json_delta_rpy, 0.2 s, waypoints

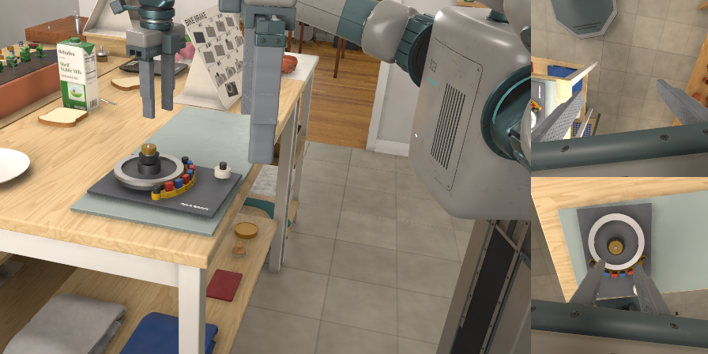R 613 -262 186, 0 0 -100, -54 -84 0, 50. L 459 243 353, 0 0 -100, 0 100 0, 128. Base. Camera 514 784 565, -12 -88 -45, -99 9 7

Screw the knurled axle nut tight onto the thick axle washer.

{"right": {"position": {"x": -40.0, "y": 0.2, "z": 11.3}, "rotation": {"roll": 0.0, "pitch": 0.3, "yaw": 0.0}}, "left": {"position": {"x": 0.0, "y": -0.2, "z": 0.1}}}
